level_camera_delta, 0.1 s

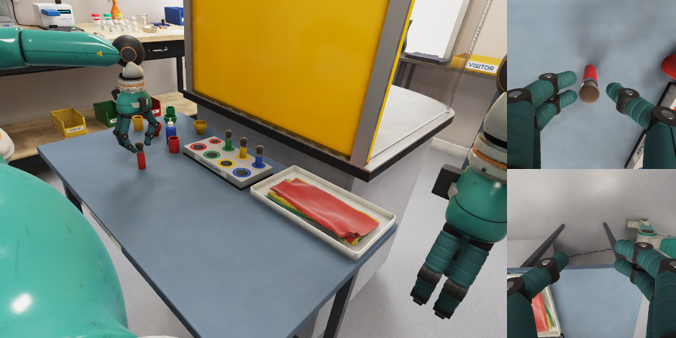R 236 280 251, 0 100 0, -70 -1 -72, 49, tips 0 -34 145, 12 33 147, -12 33 147. L -279 395 779, 0 100 0, 62 0 78, 32, tips 0 25 145, 12 -24 146, -12 -24 147. Base. Camera 470, 3 50 86, 100 -7 0

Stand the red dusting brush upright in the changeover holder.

R500500500500500500501t500500500i500500500m500501500 L500514499500500500497t500498500i500502500m500502500 B500500500
